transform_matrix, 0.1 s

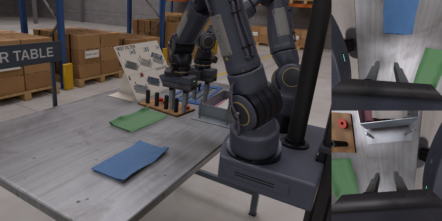R 360 -78 136, 0 0 -100, -100 0 0, 38. L 360 92 137, 0 0 -100, 100 0 0, 38. Base. Camera -159 1011 491, 50 -80 -33, -84 -54 5
right matrix: 0.002 -1.000 -0.002 0.360 -1.000 -0.002 0.004 -0.078 -0.004 0.002 -1.000 0.136; gripper: 0.038
left matrix: -0.001 1.000 -0.003 0.360 1.000 0.001 -0.001 0.092 -0.001 -0.003 -1.000 0.137; gripper: 0.038
base: 0.000 0.000 0.000

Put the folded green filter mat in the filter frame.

right matrix: 0.001 -1.000 -0.002 0.380 -1.000 -0.001 0.004 -0.078 -0.004 0.002 -1.000 0.133
left matrix: -0.002 1.000 -0.004 0.380 1.000 0.002 -0.001 0.092 -0.001 -0.004 -1.000 0.132
